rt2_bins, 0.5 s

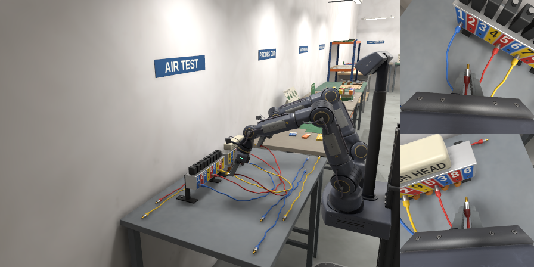R 586 -121 145, 42 -9 -90, -22 -98 0, 13. L 549 367 150, 38 18 -91, 43 -91 -1, 13. Base. Camera -42 1629 746, 50 -82 -27, -86 -51 -4

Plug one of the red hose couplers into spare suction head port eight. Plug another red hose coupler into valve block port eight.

0 155 129 117 128 127 161 255 166 44 127 128 127 64 255 128 128 128
